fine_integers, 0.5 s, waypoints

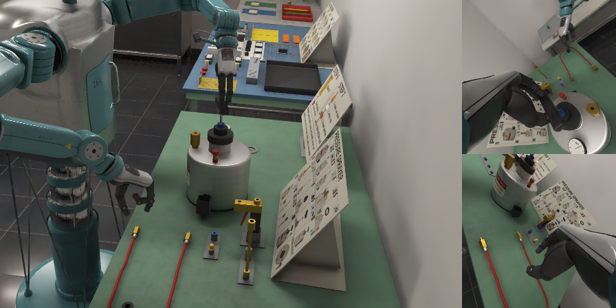R 328 -341 179, 0 0 -100, 87 50 0, 20, tips 15 22 124, 15 72 126, 6 43 74. L 489 32 344, 0 1 -100, -28 96 1, 40, tips 15 -19 124, 24 -74 125, 7 -74 125. Base. Camera 604 -1276 868, -5 88 -48, 99 10 6
32799,-34132,17871,15765,27142,10,2002,1510,2237,12417,1549,7153,12564,593,4326,7371,48907,3163,34400,-4509,31071,140,3985,1545,-1931,12431,2423,-7420,12548,663,-7413,12536,0,0,0

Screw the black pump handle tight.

32786,-34162,17846,15795,27151,-14,1979,1495,2250,12416,1538,7088,12559,633,4332,7320,48854,3053,34386,-16772,26561,99,4034,1572,-1868,12431,2422,-7425,12546,664,-7421,12536,-1,15,0
